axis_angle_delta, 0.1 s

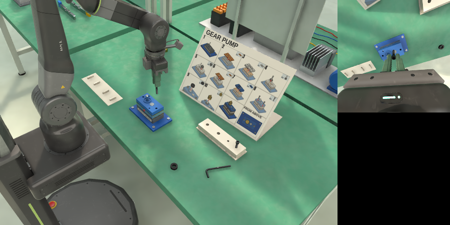R 418 -94 177, 0 -1 -100, -26 -97 1, 12. Base. Camera -110 -808 879, 46 55 -70, 78 -63 1

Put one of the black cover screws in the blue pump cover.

position: -1.7 4.6 -0.1; rotation: 0.06 -0.05 1.00 6.0; gripper: 0.0
base: 0.0 0.0 0.0
